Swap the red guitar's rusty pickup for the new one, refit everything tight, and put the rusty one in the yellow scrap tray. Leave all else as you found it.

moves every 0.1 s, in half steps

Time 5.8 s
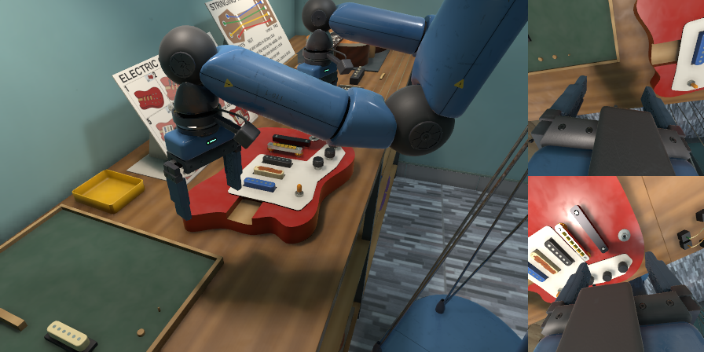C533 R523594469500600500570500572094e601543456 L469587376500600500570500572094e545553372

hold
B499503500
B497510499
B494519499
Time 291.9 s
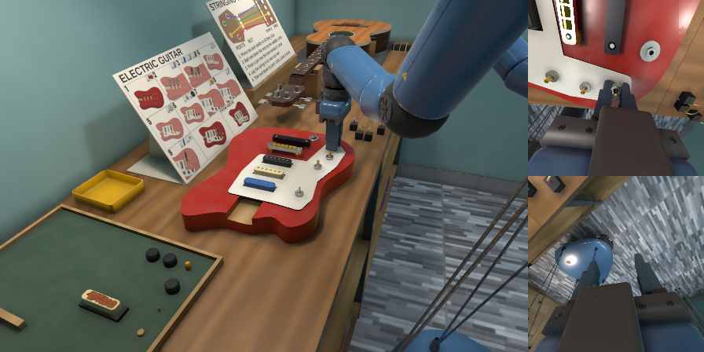C533 R614601493500600500574500567060e632563418 L533613461500600500555500584016e548551383

L500502500500610500500
L500502500500610500500
L500502500500610500500
L500502500500610500500
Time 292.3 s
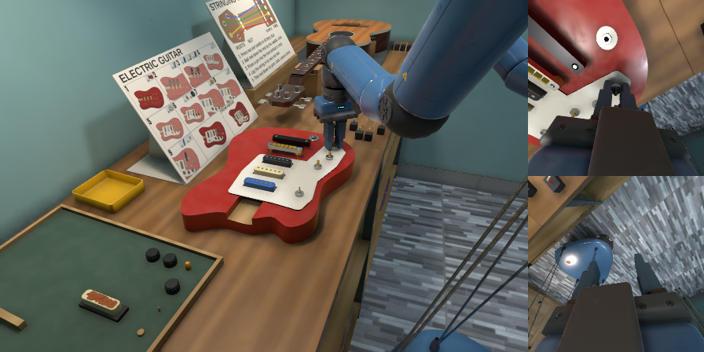C533 R614601493500600500574500567060e632563418 L533613461500600500599500516016e548551383

L500502500500610500500
L500502500500610500500
L499502498500610500500
L499502498500610500500
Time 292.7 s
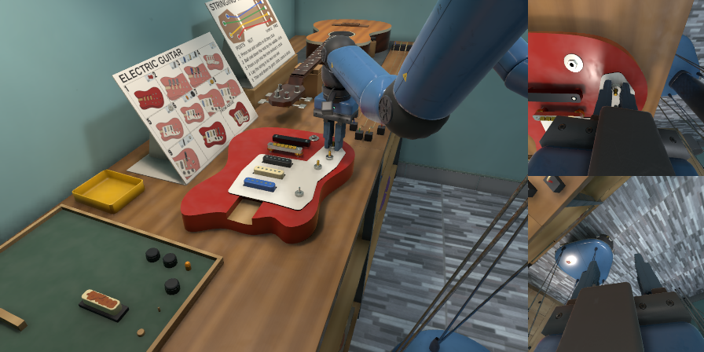C533 R614601493500600500574500567060e632563418 L533613461500600500584500446016e548552383

L499502498500610500500
L498502501500610500500
L498502501500610500500
L498500501500610500500
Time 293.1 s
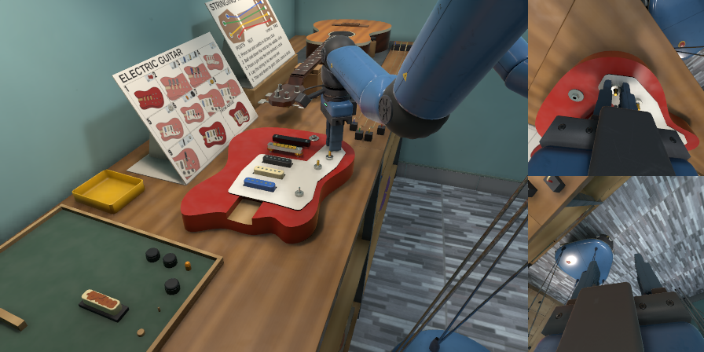C533 R614600493500600500574500567060e632563418 L533613461500600500505500400016e548551383

L498500501500610500500
L498500501500610500500
L498500501501610502500
L498500501503610501500
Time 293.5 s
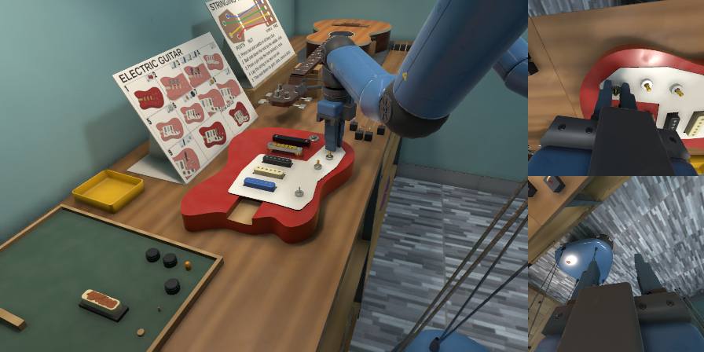C533 R614601493500600500574500567060e632563418 L533613461500600500437500423016e548551383

L498500501500600500515
L498500501500562500510
hold
hold
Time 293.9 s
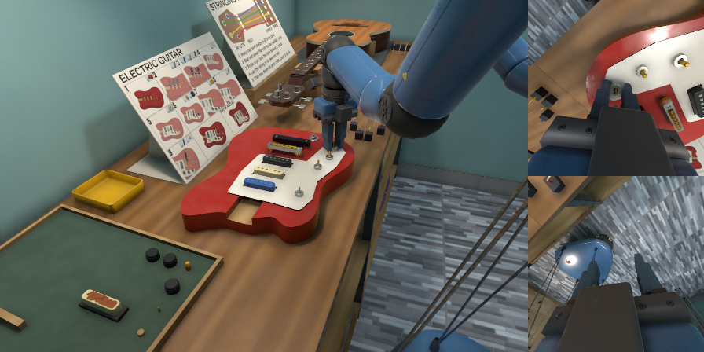C533 R614601493500600500574500567060e632563418 L533613461500600500408500461030e548551383

L500500500500500500500
hold
L502500499500492500500
L500500500500454500500
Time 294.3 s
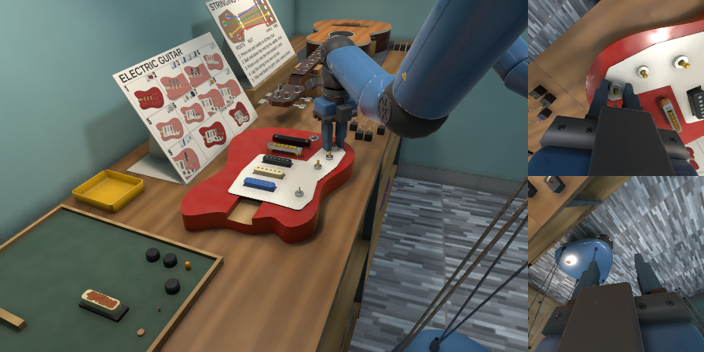C533 R614601493500600500574500567060e632563418 L533613461500600500411500455026e548551383

L500500500500412500500
L500498500500394500500
L500498500500392500500
L499500498500392500500
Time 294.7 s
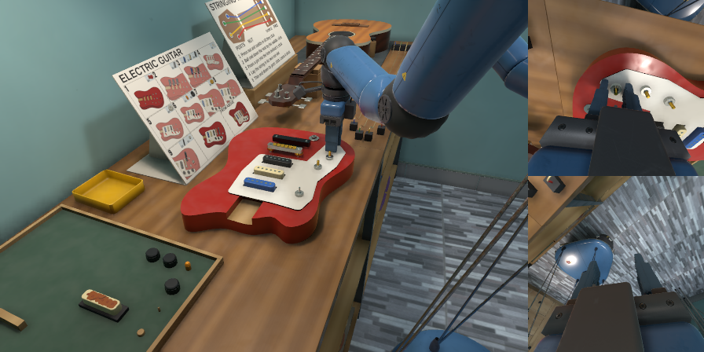C533 R614601493500600500574500567060e632563418 L533613461500600500470500405026e548551383

L499500498500390500500
L500500500500390500500
L502500499500392500500
L502498499500392500500
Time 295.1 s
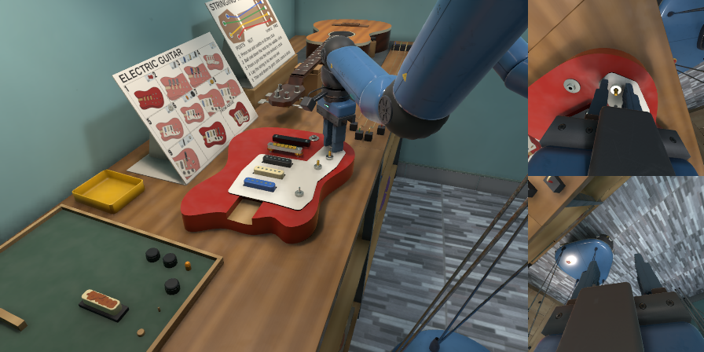C533 R614601493500600500574500567060e632563418 L533613461500600500542500409026e548552383

L500498500500392500500
L500500500500390500500
L500500500499390498500
L500500500499392498500
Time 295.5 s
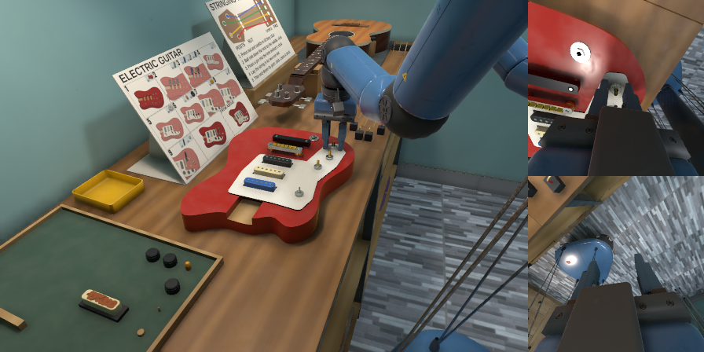C533 R614601493500600500574500567060e632563418 L533613461500600500598500480026e548552383

L500500500500392500500
L500498500500390500500
L500498500500390500500
L500500500500392500500
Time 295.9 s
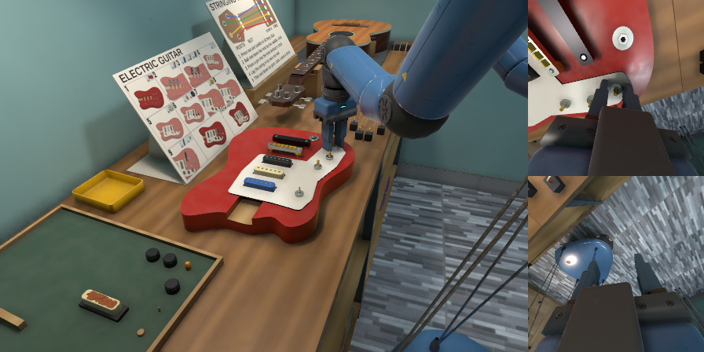C533 R614601493500600500574500567060e632563418 L533613461500600500580500560026e548552383

L500500500500392500500
L499498498500392500500
L499498498500390500500
L500500500500390500500
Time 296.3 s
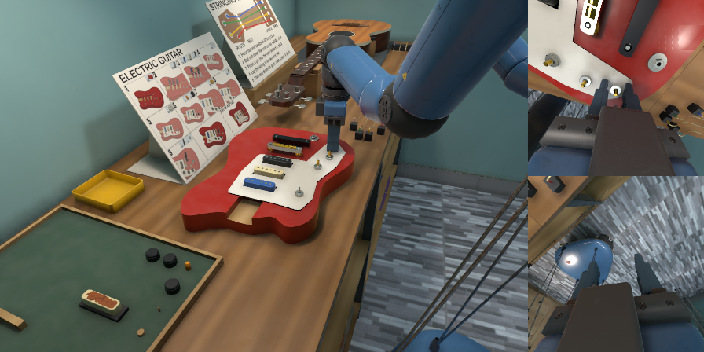C533 R614601493500600500574500567060e632563418 L533613461500600500510500600026e548552383

L500500500500392500500
L500500500500392500500
L500500500500392500500
L500498500500390500500
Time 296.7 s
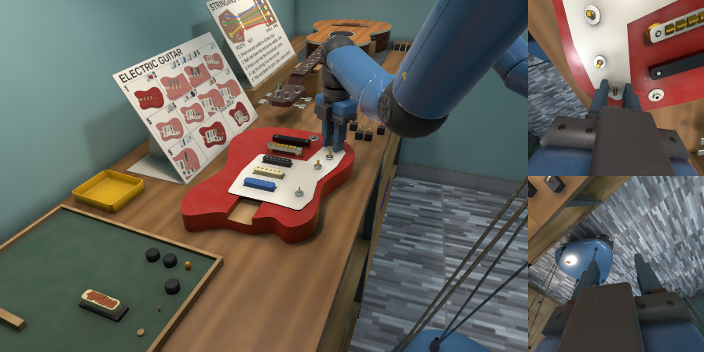C533 R614601493500600500574500567060e632563418 L533613461500600500441500581026e548551383

L500498500502390499500
L500498500502392499500
L502500499500400500500
L502500499498438501500
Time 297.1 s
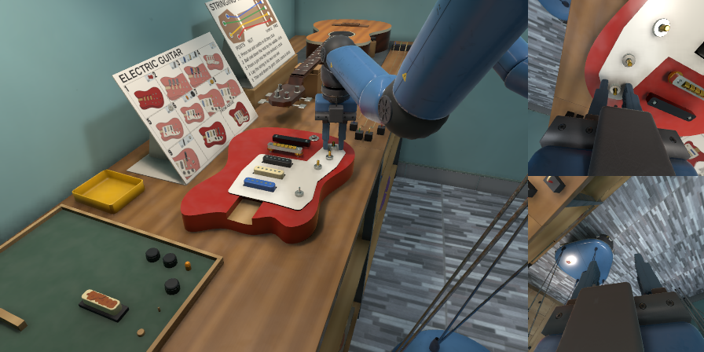C533 R614601493500600500574500567060e632563418 L533613461500600500400500507026e548552383

L500500500500478500500
hold
L500500500500500500473
hold
hold
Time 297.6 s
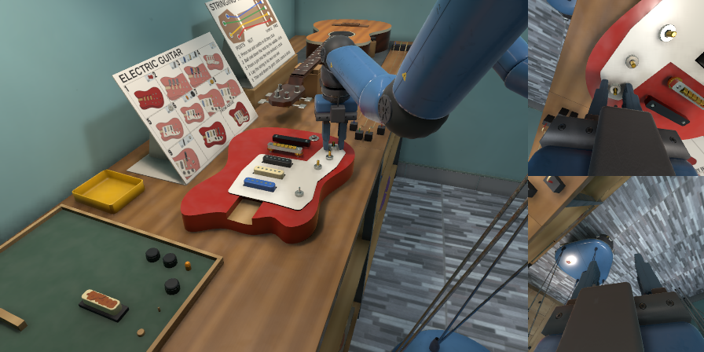C533 R614601493500600500574500567060e632563418 L533613461500600500400500502026e548551383

hold
hold
hold
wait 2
L499498498500548500500
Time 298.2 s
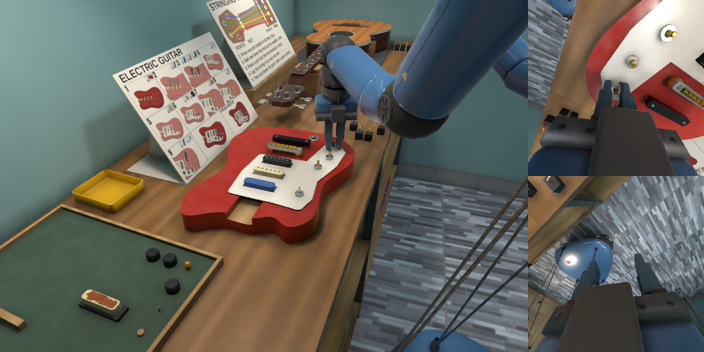C533 R614601493500600500574500567060e632563418 L533613461500600500400500503016e548551383

L499498498500594500500
L499498498500608500500
L499498498500608500500
L499498498500608500500
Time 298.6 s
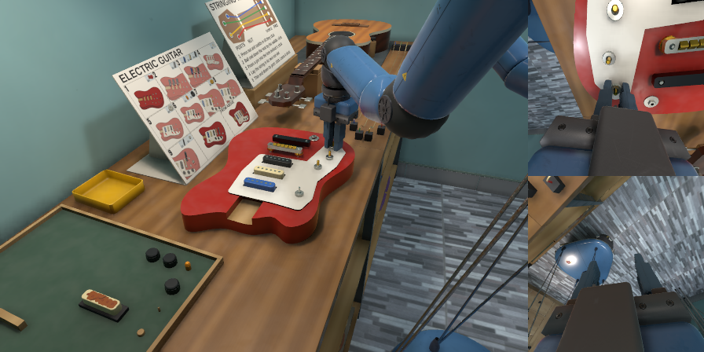C533 R614601493500600500574500567060e632563418 L533613461500600500430500572016e548552383

L498498501500608500500
L498498501500608500500
L498498501500608500500
L498498501500610500500
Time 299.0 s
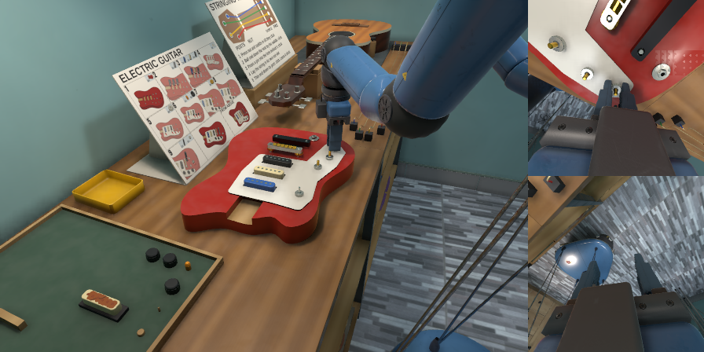C533 R614601493500600500574500567060e632563418 L533613461500600500506500600016e548551383

L498498501500610500500
L498498501503608501500
L498498501503608501500
L500498500500608500500
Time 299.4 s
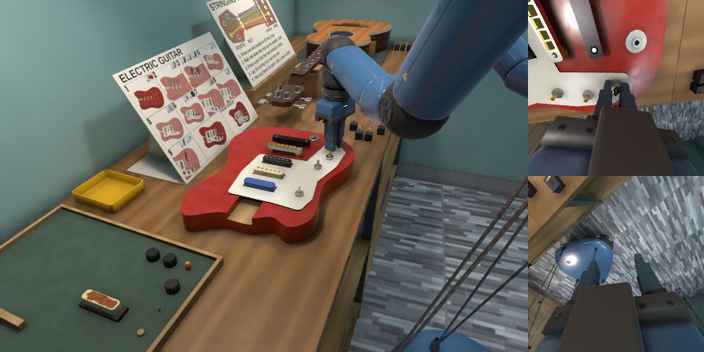C533 R614601493500600500574500567060e632563418 L533613461500600500578500562016e548552382

L500498500500610500500
L500498500500610500500
L500498500500608500500
L500498500501608502500
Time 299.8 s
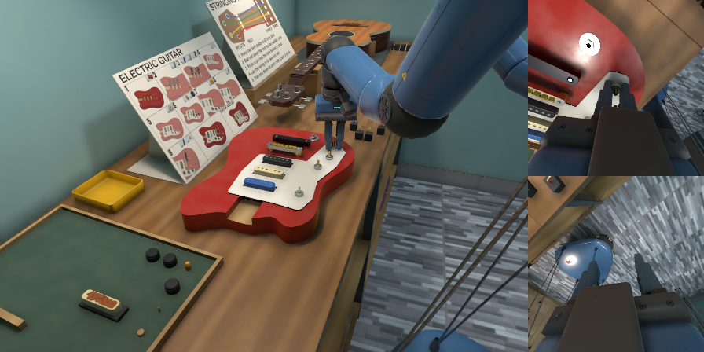C533 R614601493500600500574500567060e632563418 L533613461500600500599500484016e548551383

L500498500501610502500
L498500501500610500500
L498500501500608500500
L498498501500608500500
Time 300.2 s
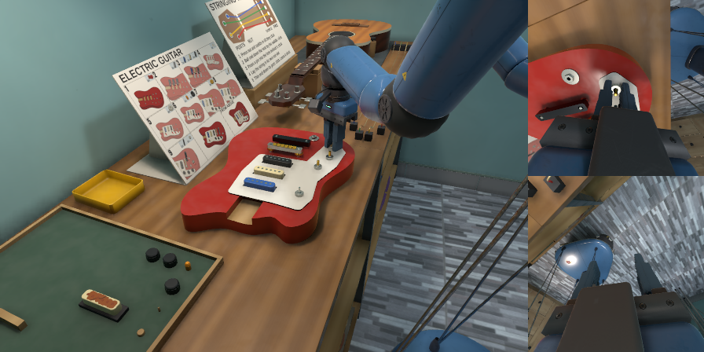C533 R614600493500600500574500567060e632563418 L533613461500600500562500422016e548551383

L500498500500608500500
L500498500502608499500
L500498500502610499500
L498500501501610502500
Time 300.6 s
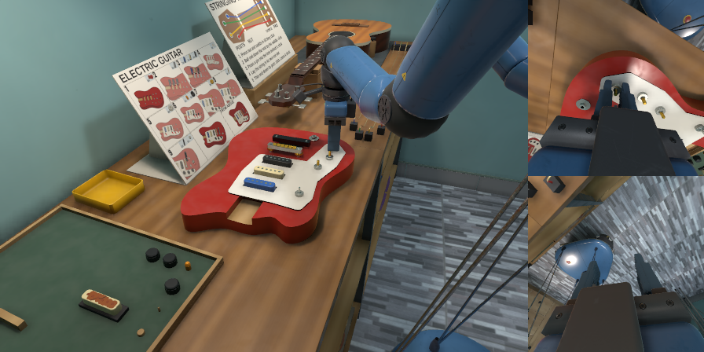C533 R614601493500600500574500567060e632563418 L533613461501600500474500404016e548551383

L498500501501608502500
L498500501500608500500
L498498501500602500515
L500498500502564499511
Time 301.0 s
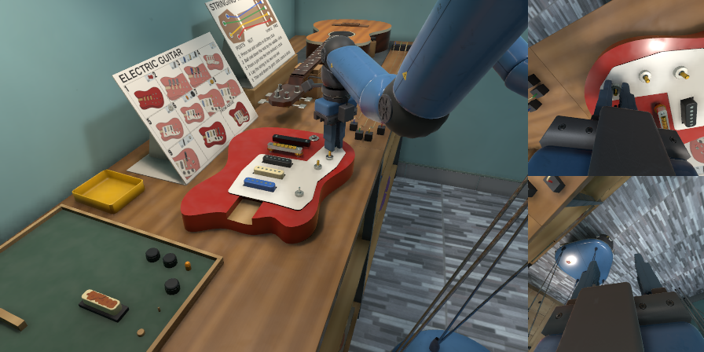C533 R614601493500600500574500567060e632563418 L533613461500600499417500445016e548551383

hold
L500498500500502500500
hold
hold
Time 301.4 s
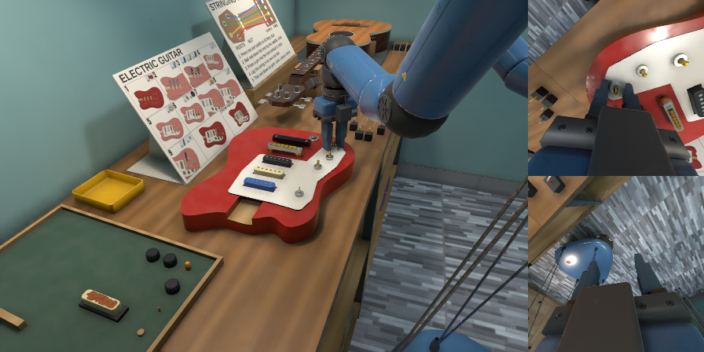C533 R614601493500600500574500567060e632563418 L533613461500600500408500461027e548551383

L500502500500492500500
L500500500500454500500
L499500498500412500500
L499500498500394500500
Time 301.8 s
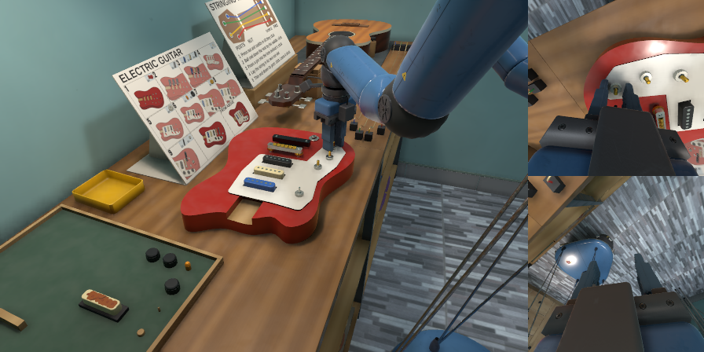C533 R614601493500600500574500567060e632563418 L533613461500600500427500432027e548551383

L500500500500392500500
L500498500500392500500
L502498499500392500500
L502500499500390500500
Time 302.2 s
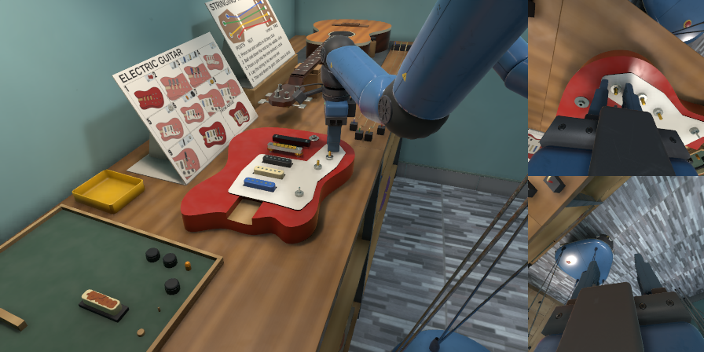C533 R614601493500600500574500567060e632563418 L533613461500600500501500400027e548552383

L500500500500390500500
L499500498500392500500
L500500500500392500500
L500500500499390498500
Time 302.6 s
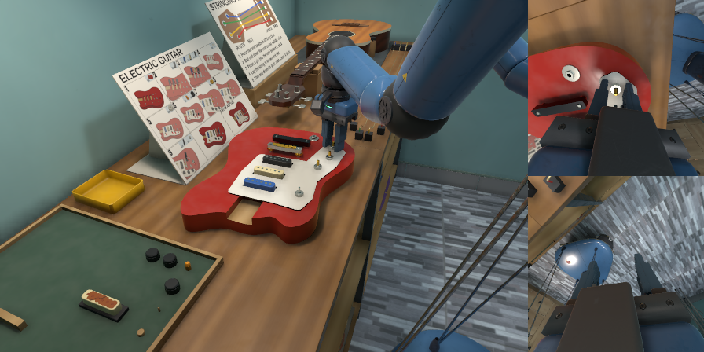C533 R614601493500600500574500567060e632563418 L533613461500600500575501434027e548552382

L500500500499392498500
L500500500500392500500
L500498500500390500500
L500498500500390500500
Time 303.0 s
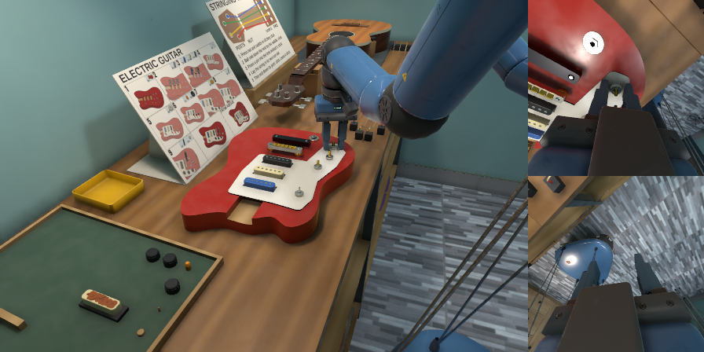C533 R614601493500600500574500567060e632563418 L533613461500600500599500512027e548552383

L499500498500392500500
L500500500500392500500
L500500500499392498500
L500498500499392498500
